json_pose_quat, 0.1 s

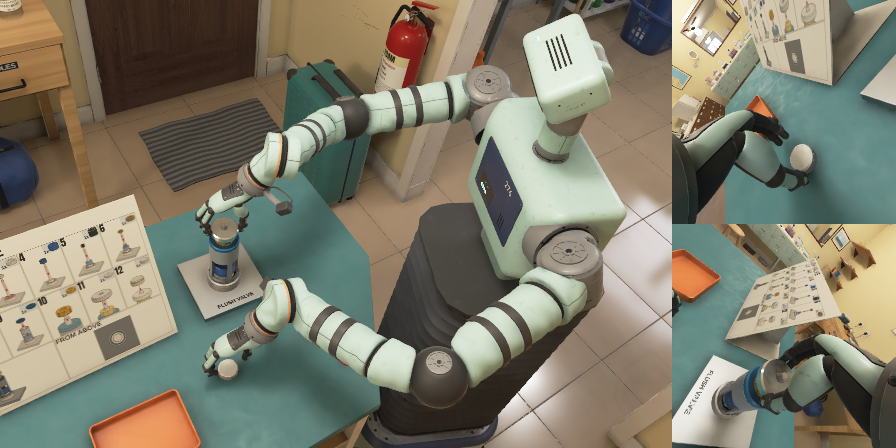R 627 1 189, 0 0 -100, 100 4 0, 47, tips 13 9 104, 18 68 105, 4 69 105. L 626 206 41, 0 0 -100, -95 -30 0, 50, tips 12 -8 105, 18 -71 106, 3 -70 105. Base. Camera 667 738 1105, -21 -61 -76, -98 16 15
{"right": {"position": [0.627, 0.001, 0.189], "rotation": [0.001, 0.693, 0.721, 0.001], "gripper": 0.047, "thumb": [0.013, 0.009, 0.104], "index": [0.018, 0.068, 0.105], "middle": [0.004, 0.069, 0.105]}, "left": {"position": [0.626, 0.206, 0.041], "rotation": [0.001, -0.806, 0.592, 0.000], "gripper": 0.050, "thumb": [0.012, -0.008, 0.105], "index": [0.018, -0.071, 0.106], "middle": [0.003, -0.070, 0.105]}, "base": [0.000, 0.000, 0.000]}

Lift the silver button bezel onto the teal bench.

{"right": {"position": [0.628, 0.001, 0.189], "gripper": 0.031, "thumb": [0.014, 0.025, 0.102], "index": [0.018, 0.057, 0.104], "middle": [0.004, 0.065, 0.104]}, "left": {"middle": [0.003, -0.071, 0.105]}}
